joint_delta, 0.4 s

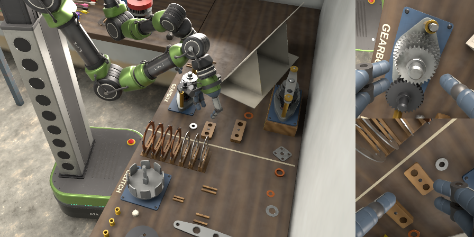R joints 1 15 111 -28 -96 -145, 562 -283 963, -1 0 -100, -68 74 0, 44, tips 0 -31 145, 12 30 147, -12 30 147. L joints -38 15 110 -22 -92 -150, 488 -47 948, -4 1 -100, 100 -1 -4, 58, tips 0 39 146, 12 -37 146, -12 -37 146. Torso joints 624. Base. Camera 548 -1189 1863, -7 69 -72, 100 9 -1

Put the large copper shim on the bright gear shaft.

R451576332579634428501t500500500i500500500m500500500 L568519516469452524499t500499500i500500500m500499500 B500500500
